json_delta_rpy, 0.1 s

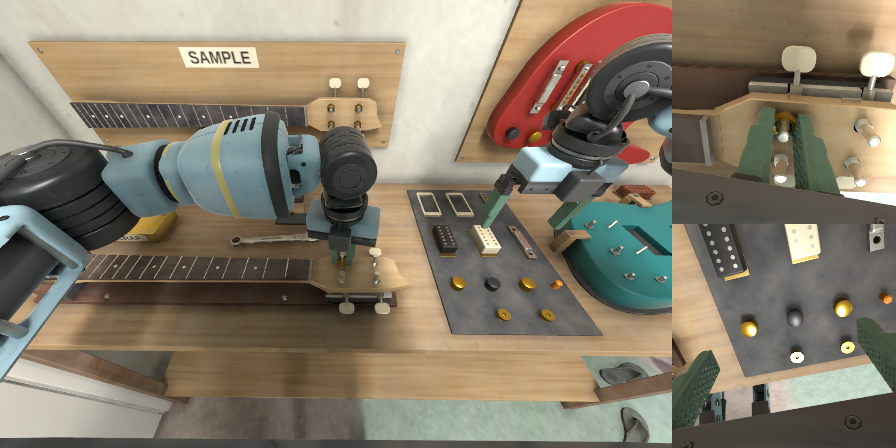R 479 -309 1016, 0 0 -100, -1 -100 0, 110. L 467 -10 925, 1 0 -100, -18 -98 0, 16. Base. Camera 200 1 1297, 69 0 -72, 1 -100 0

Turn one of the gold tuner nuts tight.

{"right": {"grip": 0.99}, "left": {"rotation": {"roll": 0.0, "pitch": -0.1, "yaw": -12.4}, "grip": 0.00}}
